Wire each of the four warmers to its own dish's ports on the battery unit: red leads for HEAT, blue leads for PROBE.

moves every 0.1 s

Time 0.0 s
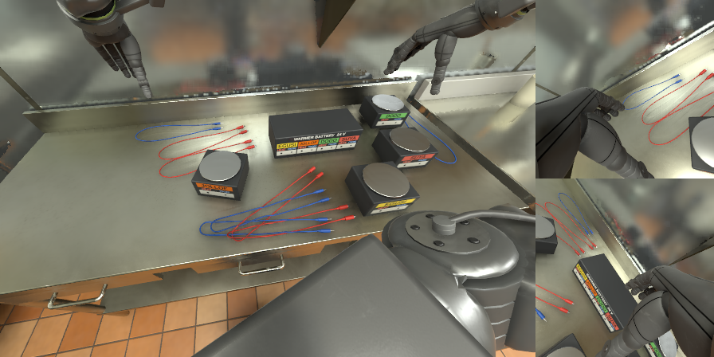C551 R573544345500600500450500587081t513490603i518589604m503590605r489590602l476588586e616523261 L443544343500600500550500413080t513510603i518411604m503410605r489410602l476412586e422500253 E470551

R500499498 L500499498
Rm500499500
Ri498500500m500484499r500491501l500498501
Ri496500500m500463488r500464495l502480506
Ri496500500m501453468r502446473l505455497
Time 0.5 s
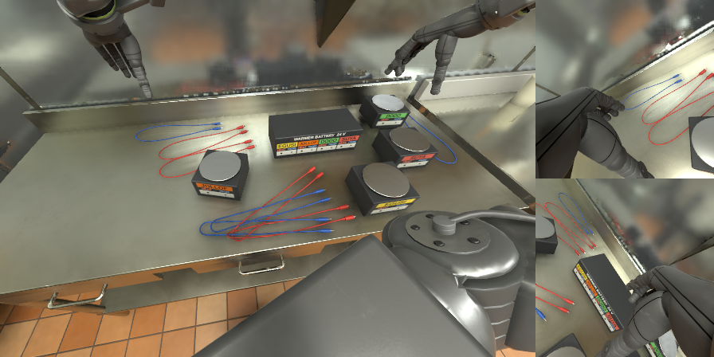C551 R573544345500600500450500587073t513490603i515589604m503562599r489566601l477576590e616523261 L443544343500600500550500413080t513510603i518411604m503410605r489410602l476412586e422500253 E470551

Ri497500500m502464463r502456456l506448473
Rm501484473l504467460
Rm501496488l502489468
Rm500499494l500500488
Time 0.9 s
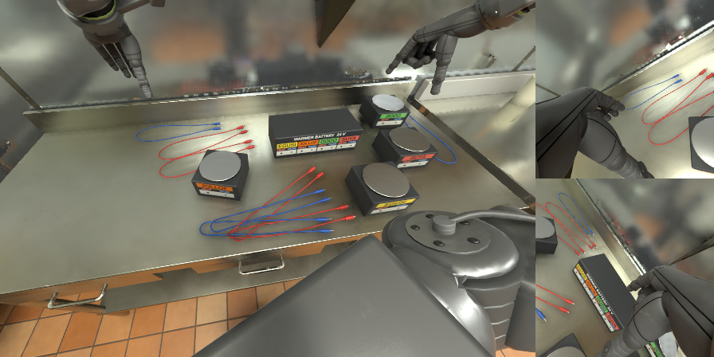C551 R573544345500600500450500587061t513489603i513589604m505537567r491533560l482532554e616523261 L443544343500600500550500413080t513510603i518411604m503410605r489410602l476412586e422500253 E470551

Rm500500496r500501495l500501496 L499500498
R503506498500503500500t500506501i500495501r500501496 L493509495501499499500
R509517498500508501500t500509500i500490498m500500499 L484522489502498497500
R516530498499514501500t500512495i500488494 L471539482503497496500
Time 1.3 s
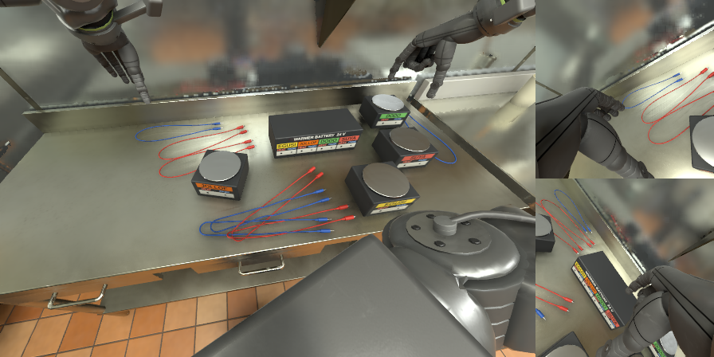C552 R574546345499600499453500588053t513495604i513583605m505537563r491534556l482533551e616523260 L441546343501600501550500414080t513510603i518411604m503410605r489410602l476412586e420500252 E470551

R522541498499519501500t500513488i500487487 L460554475505496494500e460511477
R523544497499520501500t500511488i500489489 L453562470505495492500e456515473
R521540498499519500500t500511491i500490493 L449566466506494491500e449525470
R515529498500514500500t501511496i501490498 L446563463506494491500e442539465
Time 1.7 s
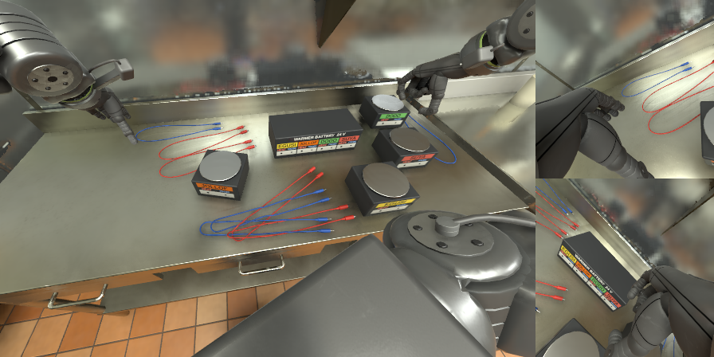C551 R581559345498600498471501596030t513510592i513567592m505537563r491534556l482533550e616523254 L428564335508599506555501416080t513510603i518411604m503410605r489410602l476412586e406504245 E470551

Rt501509498i501489499 L441559461507493490500e438550458
R503507498t501511499i501488500 L436549458508493490500e439558447
Ri501490500 L430536455509492489500e447556435
Ri501495500 L426523452509491489500
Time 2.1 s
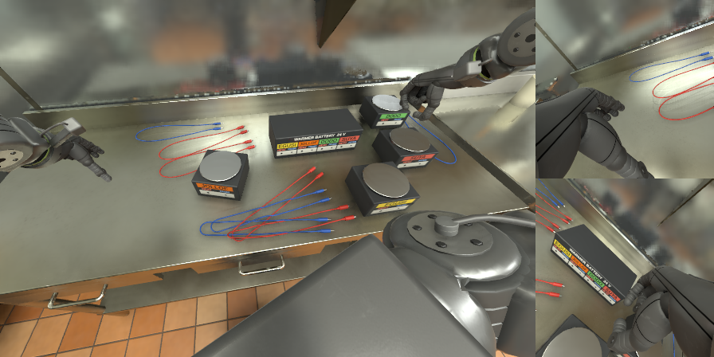C552 R584564345498600498478501598011t514522590i515554592m505537563r491534556l482533550e615522252 L409581324518597516561501421080t513510603i518411604m503410605r489410602l476412586e387521229 E470551

Rt501504500i501496500 L423512450510491489500e469550421
Rt500500501i500498499 L422506449511491489500
Rt500503498i501491496m500500498r500500499l500500498 L422504449511491489500
Rt500499500i500499500m501500500r501500500l500499500 L425504452511491490500
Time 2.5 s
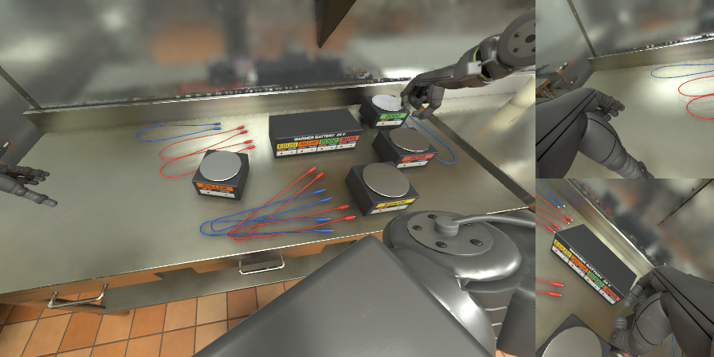C551 R584564345498600499478501598003t514526590i516547590m505537562r491534555l482533550e615522253 L381584308529591530569502428080t513510603i518411604m503410605r489410602l476412586e378536205 E470551

Rt500502499i500499500r501500500 L430504456510491491500
Rt501509496i501494497m500500499r500500499l501500499 L441506462509492493500
Rt500502501i499502501m499500500r499500500l501500500 L454507470507494495500
Rt500503500i500499500 L469506479505496497500
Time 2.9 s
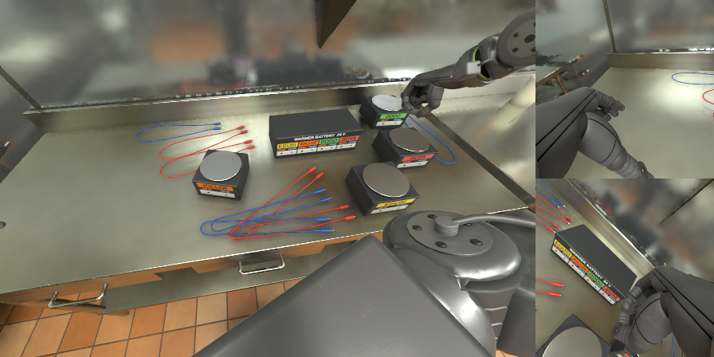C551 R584564345498600499478501598000t515531588i516545589m505537561r492534555l482533549e616522253 L365586298533585540575502433080t513510603i518411604m503410605r489410602l476412586e379545190 E470551

Rt500497503i499506503m500500501r500500501l500500501 L483504488
Rt500499501
hold
hold
hold
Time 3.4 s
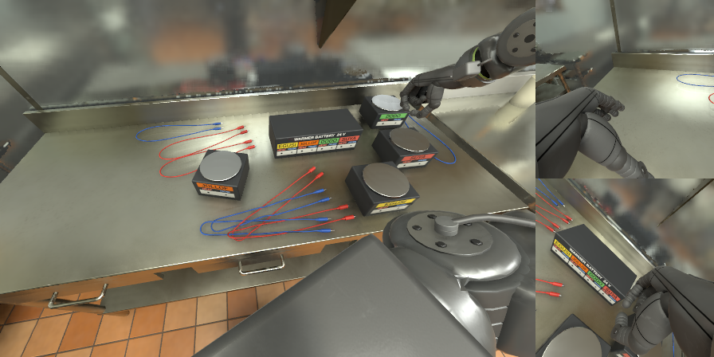C551 R584564345498600499478501598002t515529590i515550592m505537562r492534556l482533550e615522253 L360587295534584543576503435080t513510603i518411604m503410605r489410602l476412586e380547187 E470551

hold
L501499499
R501499498
L502498499
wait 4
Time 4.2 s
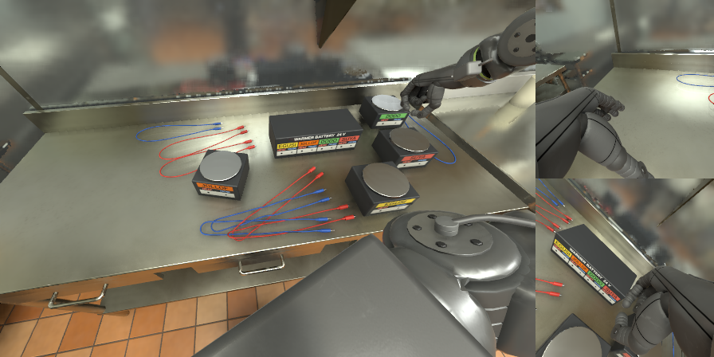C551 R584564345498600499478501598002t515529590i515550592m505537562r492534556l482533550e615522253 L360587295534584543576503435080t513510603i518411604m503410605r489410602l476412586e380547187 E470551

B498498503
B493492510
B487484519
R505500498 B481477529
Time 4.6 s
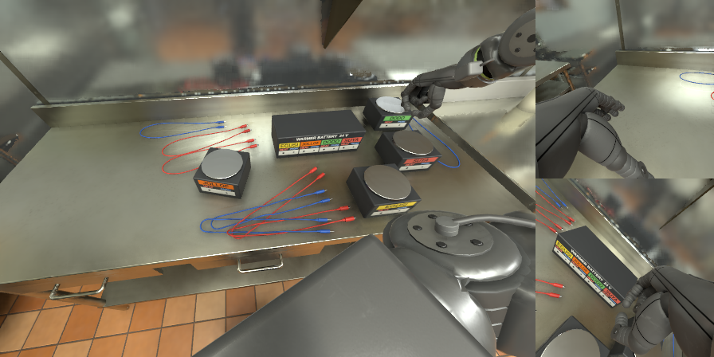C551 R584563345499600499478501598002t515529590i515550592m505537562r492534556l482533550e616522251 L361587295534584543576502435080t513510603i518411604m503410605r489410602l476412586e380547188 E470551

B475469539
L504498499 B470462547
B466457553
B462452559
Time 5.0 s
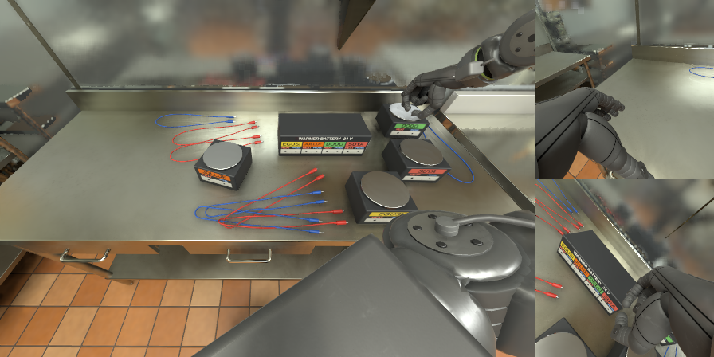C551 R584563345498600499478501598002t515529590i515550592m505537562r492534556l482533550e613522251 L361587295534584543576503435080t513510603i518411604m503410605r489410602l476412586e376547191 E470551

B460448563
B458446566
B458446567
B458446567
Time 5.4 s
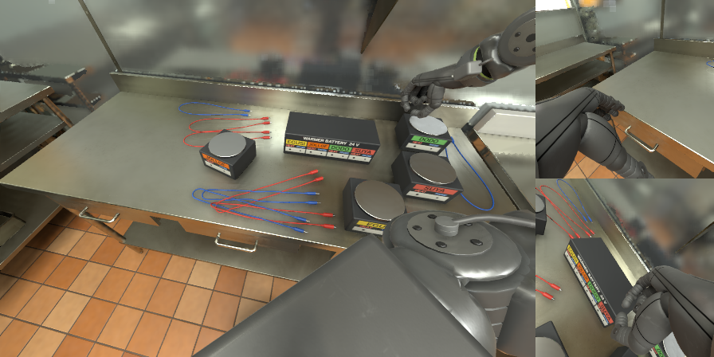C551 R584563345498600499478501598002t515529590i515550592m505537562r492534556l482533550e613522251 L360587295534584543576503435080t513510603i518411604m503410605r489410602l476412586e375547192 E470551

B459447565
B461450562
B464454556
B468459550
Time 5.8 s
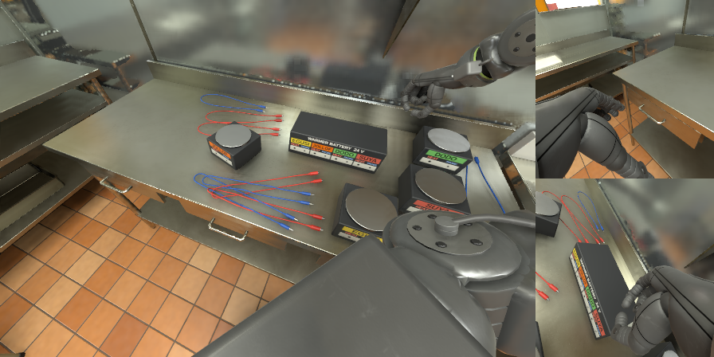C551 R584564345498600499478501598002t515529590i515550592m505537562r492534556l482533550e613522252 L360586295533584543576503435080t513510603i518411604m503410605r489410602l476412586e376547191 E470551

B473466542
B478473534
B484481525
B490489515
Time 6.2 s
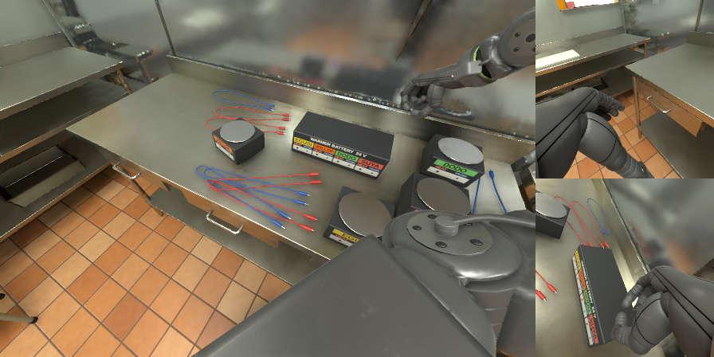C551 R583564345498600499478501598002t515529590i515550592m505537562r492534556l482533550e614522252 L360586295533584543576503435080t513510603i518411604m503410605r489410602l476412586e377547188 E470551

hold
hold
hold
hold
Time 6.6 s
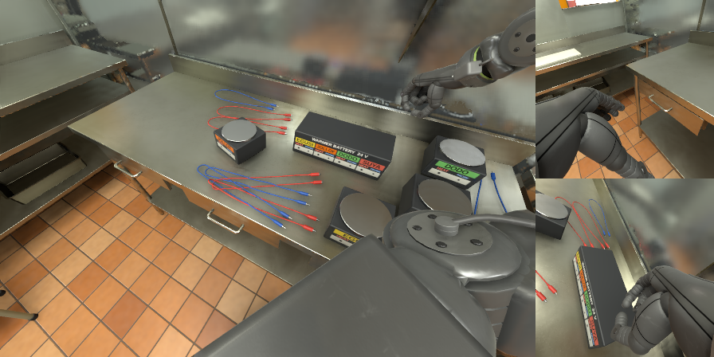C551 R584563345498600499478501598002t515529590i515550592m505537562r492534556l482533550e616522253 L360587295534584543576503435080t513510603i518411604m503410605r489410602l476412586e380547187 E470551

hold
hold
hold
hold
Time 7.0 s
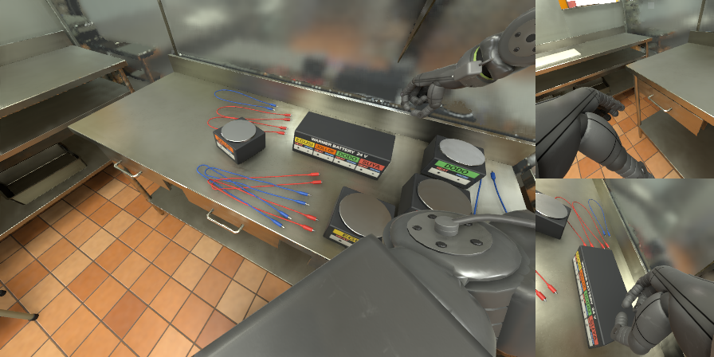C551 R584564345498600499478501598002t515529590i515550592m505537562r492534556l482533550e615522253 L360587295534584543576503435080t513510603i518411604m503410605r489410602l476412586e379547187 E470551

hold
R507513500500507500500
R515528501499514500500
R524545502498524499500
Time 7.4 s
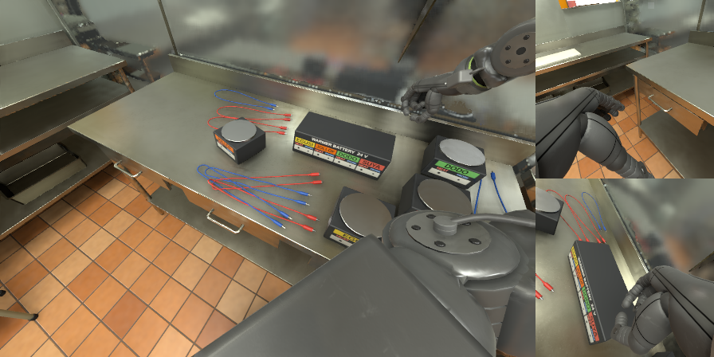C551 R586567345498600498484501599002t515529590i515551592m505537562r492534556l482533550e615521252 L360587295534584543576503435080t513510603i518411604m503410605r489410602l476412586e380547187 E470551

R529555503497530499500
R533560504497535499500
R535559505497538499500
R538553505497541499500
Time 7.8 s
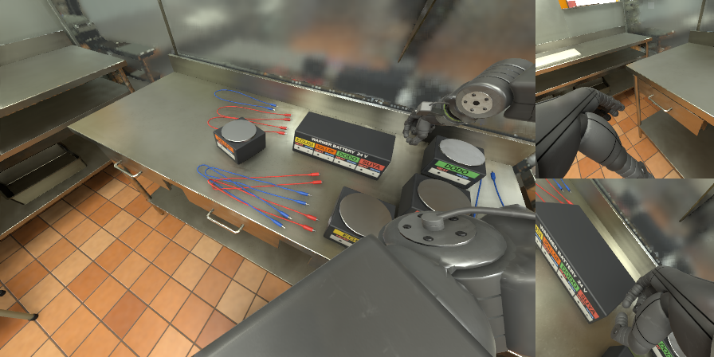C551 R597587347497600494524506597002t515529590i515551592m505537562r492534556l482533550e613516257 L360587295534584543576503435080t513510603i518411604m503410605r489410602l476412586e380547187 E470551

R542545504498542500500e503508529
R547534503499544501500
R550524501500544502500
R554513499502544502500
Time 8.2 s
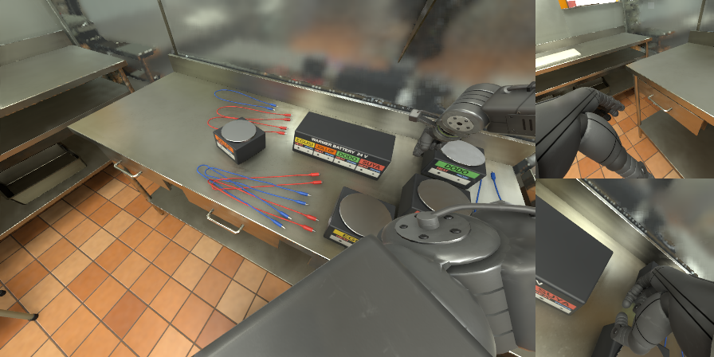C551 R609597348493600494561509579002t515529590i515551592m505537562r492534556l482533550e614518265 L360587295534584543576503435080t513510603i518411604m503410605r489410602l476412586e380547187 E470551

R557506497505544502500
R560502495507543502500
R562500493510543502500
R564499492511542501500
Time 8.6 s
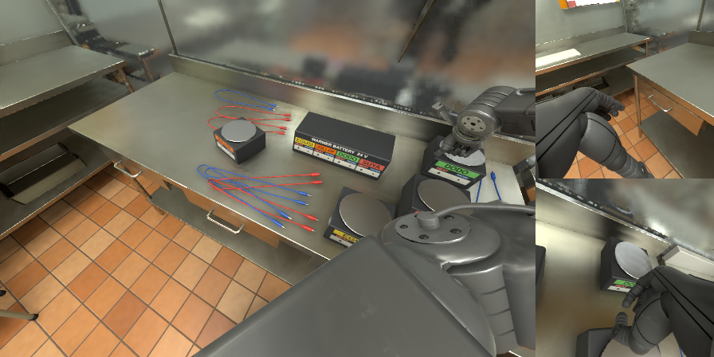C551 R629599347489599507592507538002t515529590i515551592m505537562r492534556l482533550e615520266 L360587295534584543576503435080t513510603i518411604m503410605r489410602l476412586e380547187 E470551

R564499491512542499500
R564501491512541498500
R564503491513541496500
R563508492512541495500
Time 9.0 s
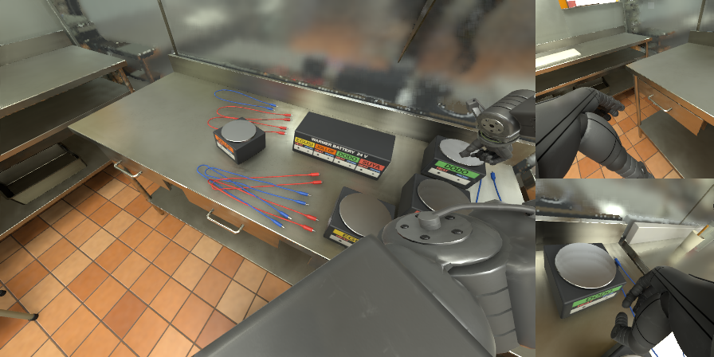C551 R649600345498597522600504495002t515529590i515551592m505537562r492534556l482533550e616523268 L360587295534584543576503435080t513510603i518411604m503410605r489410602l476412586e379547187 E470551

R562515492511541494500
R557527494509540494500
R551540495507537495500
R537552497504528496500
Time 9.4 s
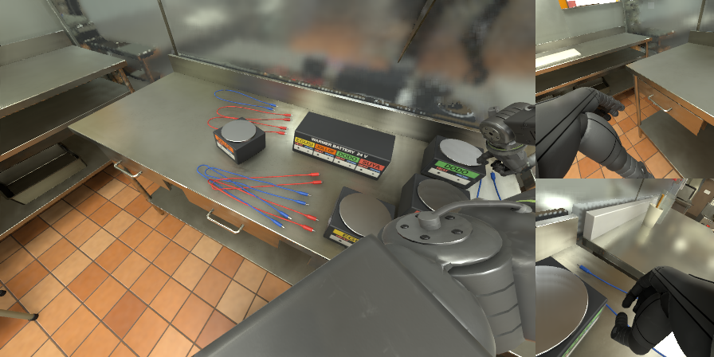C551 R668609343513595529589501455002t515529590i515551592m505537562r492534556l482533550e617531276 L360587295534584543576503435080t513510603i518411604m503410605r489410602l476412586e379547187 E470551

R522558498502518497500
R510553499501509498500
R503543499
R501527499
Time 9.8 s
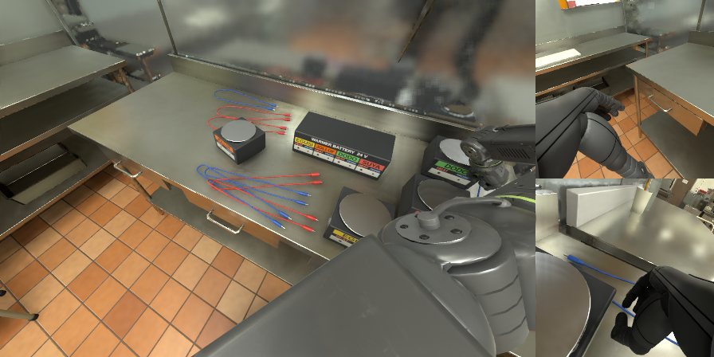C551 R672625343518594528584500446002t515529590i515551592m505537562r492534556l482533550e616541286 L360587295534584543576503435080t513510603i518411604m503410605r489410602l476412586e379547187 E470551

R500514498
hold
hold
hold
hold
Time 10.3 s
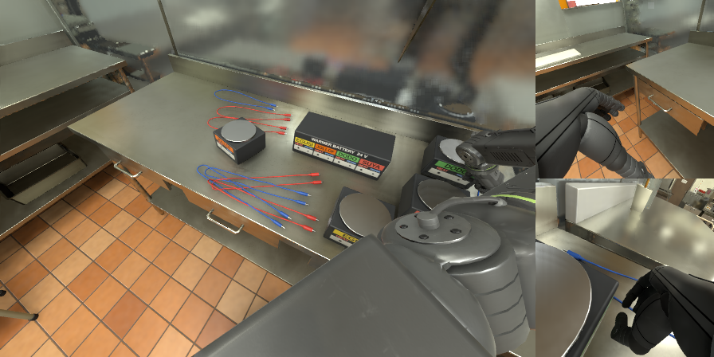C551 R672627343519594528584500445002t515529590i515551592m505537562r492534556l482533550e616543288 L360587295534584543576503435080t513510603i518411604m503410605r489410602l476412586e379547187 E470551

R503499504
R506499509
R509499514
R510500515
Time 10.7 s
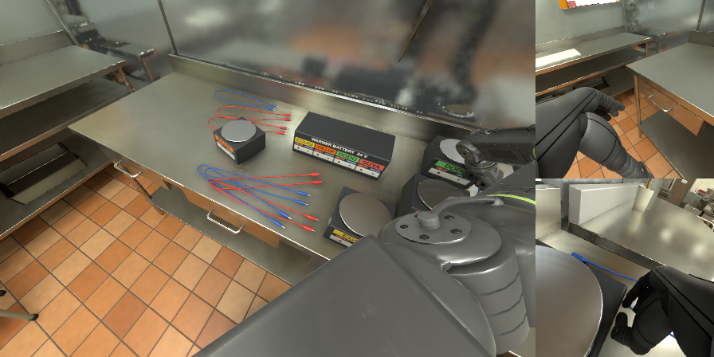C551 R673627346518594528584500445002t514529590i515551592m505537562r492534556l482533550e615545290 L360587295534584543576503435080t513510603i518411604m503410605r489410602l476412586e379547187 E470551

R511500516
R512500517
R513500520i500498499
R512501521t503498501
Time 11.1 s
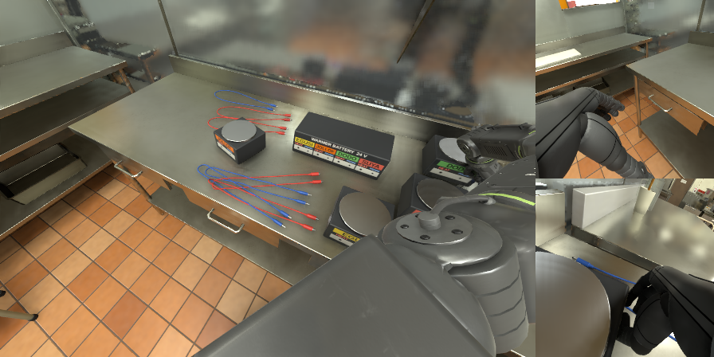C551 R677627350519594528583500445002t512531589i514554593m505537562r492534556l482533550e614550295 L360587295534584543576503435080t513510603i518411604m503410605r489410602l476412586e380547188 E470551

R508502518
R504502513i501494498
R498502505t505495502
R494501499t504499501i501495497
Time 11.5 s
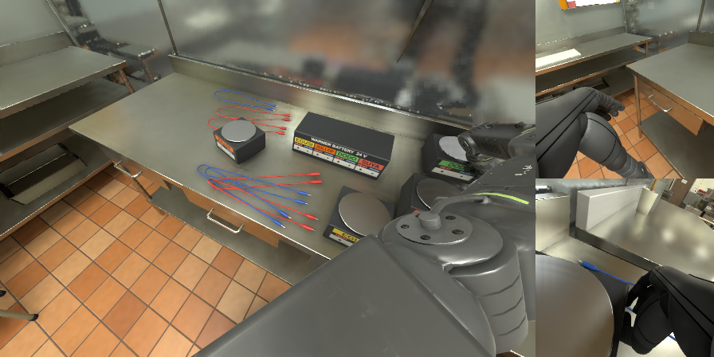C551 R678627352519594529584500445001t512532589i514553593m505537562r492534556l482533550e612552298 L360587295534584543576503435080t513510603i518411604m503410605r489410602l476412586e379547188 E470551

R492492495t503502500i501494497m500500498r500500498l500500498
R492480494t503502499i501495497m500500497
R494463493t502495502i500501501m500500501r500500501l501500500
R496452493t501494502m500500502r500500501l500500501
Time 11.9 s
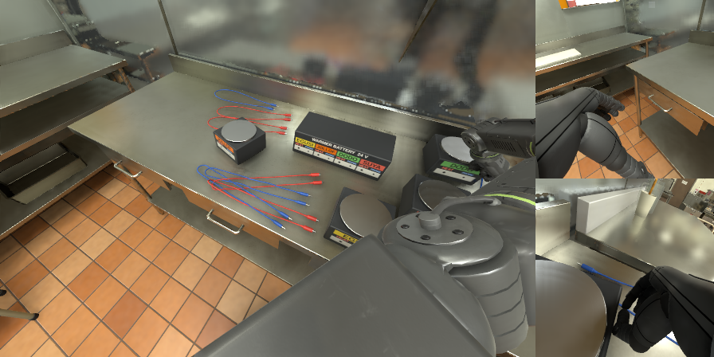C552 R676620350519594528584500445000t515531589i516548590m505536561r492534555l482533549e614547292 L360587295534584543576503435080t513510603i518411604m503410605r489410602l476412586e379547187 E470551

R498460494t500495502
R499475496
hold
R500497500
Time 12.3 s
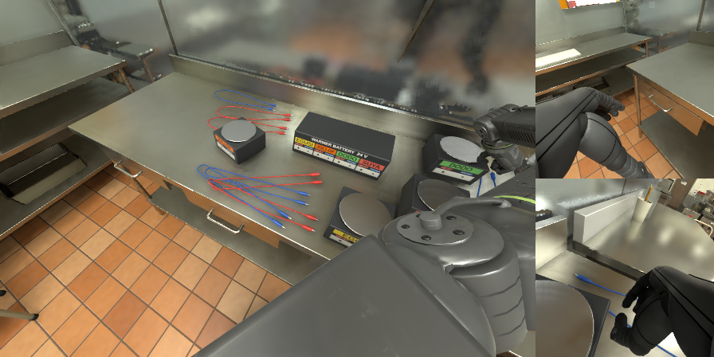C551 R676612349519594528584500445003t515528590i515550591m505536562r492534555l482533550e616542288 L360587295534584543576503435080t513510603i518411604m503410605r489410602l476412586e379547187 E470551

hold
hold
R500485499
R498472499500498500500
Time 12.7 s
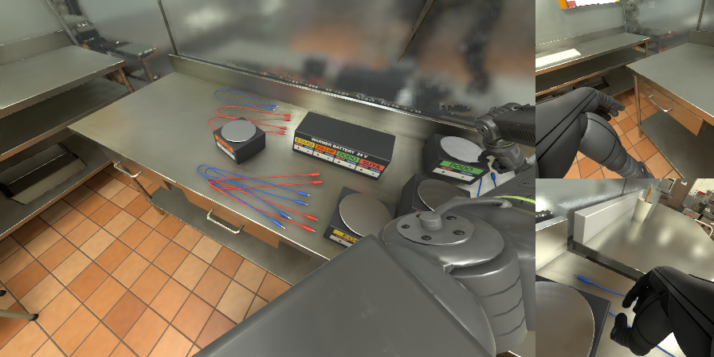C551 R676611349518594528584500446003t515528590i515550591m505536562r492534555l482533550e616541287 L360587295534584543576503435080t513510603i518411604m503410605r489410602l476412586e379547187 E470551

R493468500500492500500
R487478501501487500500e505486479
R487507501501486500500
R490536501501489500500
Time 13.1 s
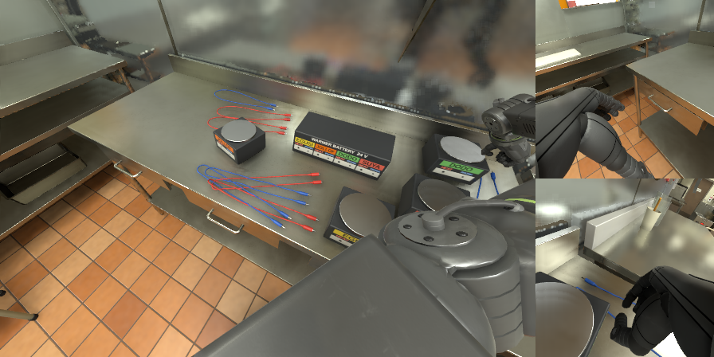C551 R672606350515594531590500456003t515528590i515550591m505537562r492534555l482533550e617537282 L360587295534584543576503435080t513510603i518411604m503410605r489410602l476412586e380547187 E470551

R494553501500493500500
R497556501
R499547499
R500536498
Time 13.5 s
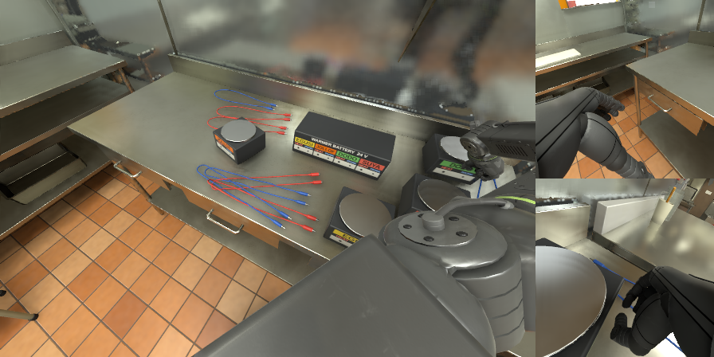C551 R671623351514594531592500460003t515528590i515550591m505537562r492534555l482533550e616542286 L360587295534584543576503435080t513510603i518411604m503410605r489410602l476412586e379547187 E470551

R500522498
hold
hold
hold
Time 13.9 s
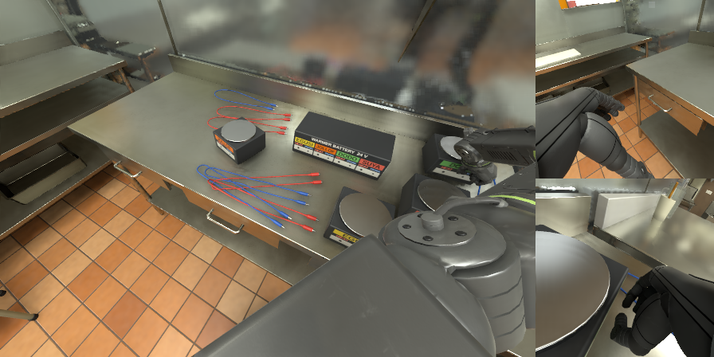C551 R671627351514594531592500460003t515528590i515550591m505537562r492534555l482533550e616545289 L360587295534584543576503435080t513510603i518411604m503410605r489410602l476412586e379547187 E470551

hold
hold
R502499504
R504499510
R506499514
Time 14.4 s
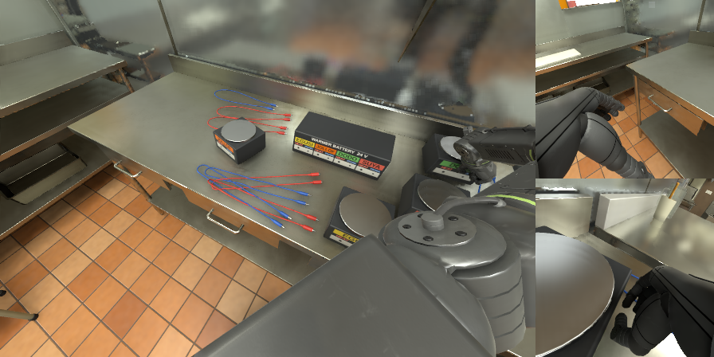C551 R672627352514594531592500460003t515528590i515550591m505537562r492534555l482533550e615546290 L360587295534584543576503435080t513510603i518411604m503410605r489410602l476412586e379547187 E470551

R507499516
R508499517
R509500520t501500500
R507501518
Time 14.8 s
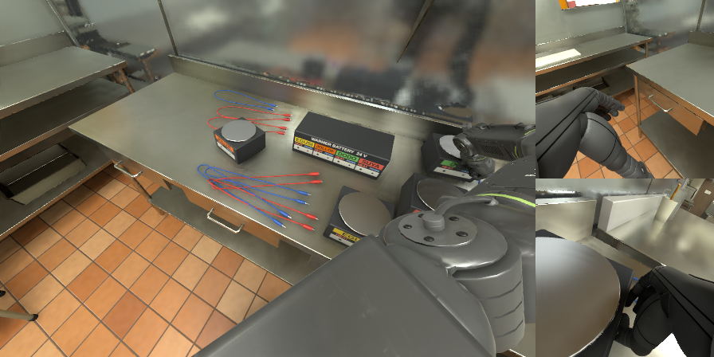C551 R675627357514594531591500459003t512529590i515553592m505537562r492534555l482533550e614550296 L360587295534584543576503435080t513510603i518411604m503410605r489410602l476412586e380547188 E470551

Rt503500501
R499502505i501496499
R496500499t504499502i501495499
R494492494t505498502i501494498
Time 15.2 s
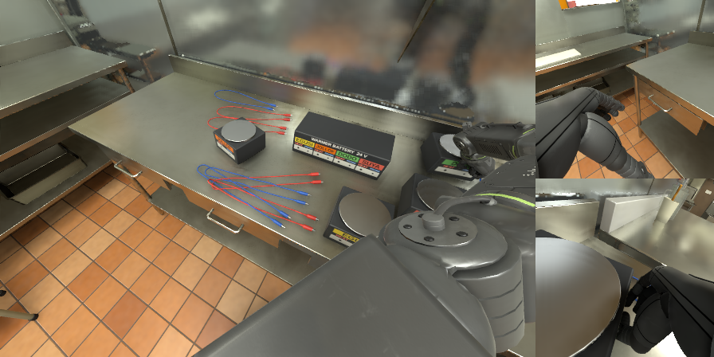C551 R674627357514594531591500460000t513532589i515552592m505537562r492534555l482533550e613551296 L360587295534584543576503435080t513510603i518411604m503410605r489410602l476412586e379547188 E470551

R494480493i501494498
R495463492t504496502i500498499
R497452493t503497501i500501501
R499459495
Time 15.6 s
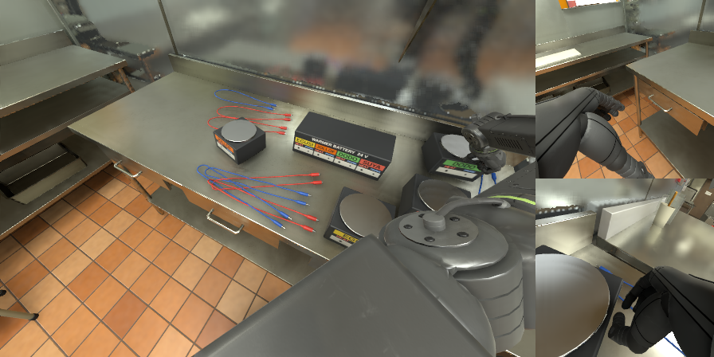C551 R673619355514594531592500460002t517528592i515548591m505537562r492534555l482533550e615544289 L360587295534584543576503435080t513510603i518411604m503410605r489410602l476412586e379547187 E470551

Rt498500499
R500489499t497501499
hold
Ri500501500
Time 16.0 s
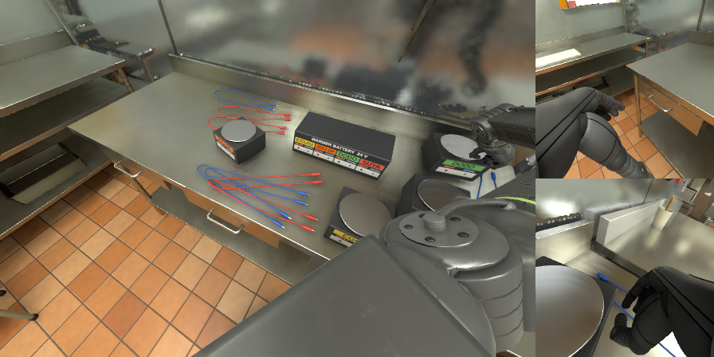C551 R673612355514594531592500460002t515528591i515549592m505537562r492534555l482533550e616542287 L360587295534584543576503435080t513510603i518411604m503410605r489410602l476412586e379547187 E470551

hold
hold
R500499498
R500499498
R499499498
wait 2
